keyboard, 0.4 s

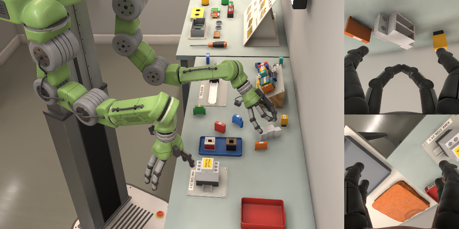R -70 949 921, 0 100 0, 79 0 61, 126, tips 18 -74 147, 18 74 147, -18 74 147, -18 -74 147. L 317 1058 1286, 59 71 -39, 55 1 84, 118, tips 18 69 146, 18 -66 147, -18 -5 146, -18 4 146. Base. Camera 1142, -4 62 79, 100 7 0

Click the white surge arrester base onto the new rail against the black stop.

L> a4 f1 w3 k7 e29 l6
